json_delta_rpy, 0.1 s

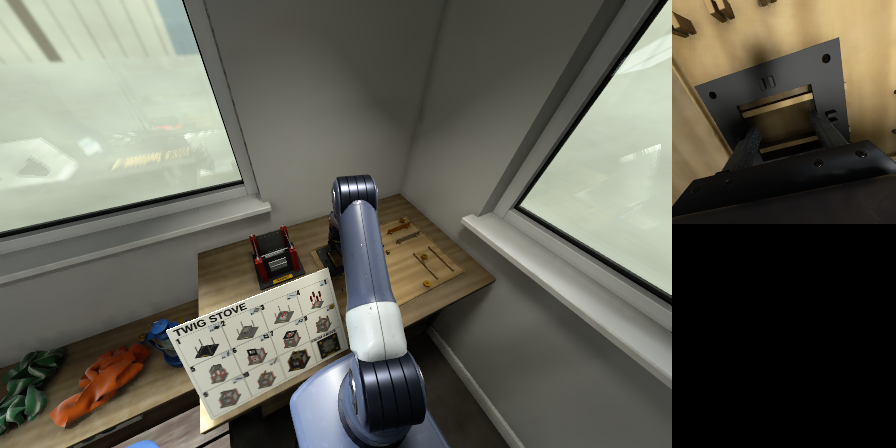R 574 -161 21, 0 0 -100, -100 -1 0, 72. Base. Camera 16 118 813, 66 -31 -69, -43 -90 0

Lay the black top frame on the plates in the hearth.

{"arm": {"position": {"x": -0.6, "y": 0.3, "z": 6.8}, "grip": 0.76}}
